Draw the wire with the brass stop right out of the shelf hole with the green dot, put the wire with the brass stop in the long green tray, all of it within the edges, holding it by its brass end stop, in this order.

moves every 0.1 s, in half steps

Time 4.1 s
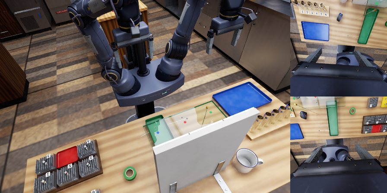C546 R478596381500600500407500463110e424566431 L563607408500600500407500463110e554569483

R498498504500500500460 L499498502
R504502500496498498460
R514508498494496495460
R530518492487494490460
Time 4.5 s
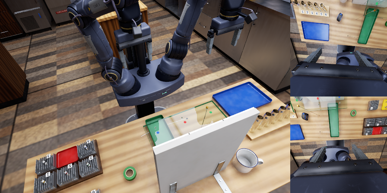C546 R480597380502600497408501461080e424566431 L564607408500600500407500463110e554569483

R550530485479490484460
R564536480472486479460
R566536479472484479460
R566534479472484479500
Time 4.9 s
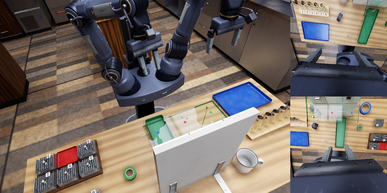C546 R492604376515597481412505453041e421566432 L563607408500600500407500463110e554569483

R566534479473486477500
R566534479471486476500
R567534482470484478500
R567534482470484478500
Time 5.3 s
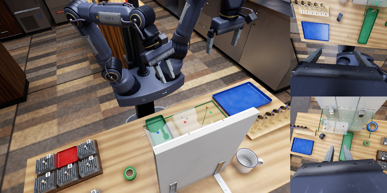C546 R509613370535586462420507440030e420566432 L563607408500600500407500463110e554569483

R565534481471486476500
R566534479471486476500
R568532480470486478500
R565532481472486479500
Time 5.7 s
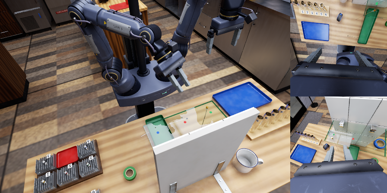C546 R524621365552569450428505431030e425566432 L564607408500600500407500463110e554569483

R565532483472484479500
R559530485474486480500
R551524488478488481500
R541518492481490485500
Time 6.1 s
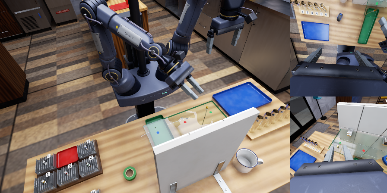C546 R536627362566552445435501424030e436565433 L564607408500600500407500463110e554569483

R525512494487494490500
R512506499494496495500
hold
R498498499
